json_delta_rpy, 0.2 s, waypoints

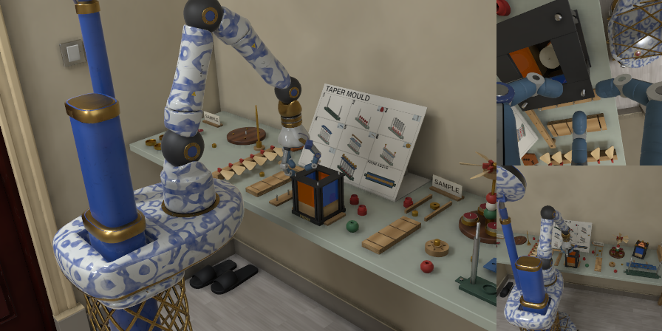R 388 -79 145, 5 -3 -100, -70 71 -6, 41, tips 0 -29 132, 25 14 132, -24 14 133. Base. Camera -661 -1226 891, 55 72 -42, 77 -63 -8

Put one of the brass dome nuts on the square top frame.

{"arm": {"position": {"x": -11.2, "y": -13.7, "z": 19.8}, "rotation": {"roll": 0.5, "pitch": 0.1, "yaw": -8.0}, "grip": 0.20, "thumb": {"thumb_x": 0.0, "thumb_y": 6.0, "thumb_z": 0.0}, "index": {"index_x": -4.0, "index_y": -2.0, "index_z": 0.0}, "middle": {"middle_x": 5.4, "middle_y": -2.9, "middle_z": -0.1}}, "base": {"forward": 0.1, "left": 0.0, "turn_left": 0.0}}
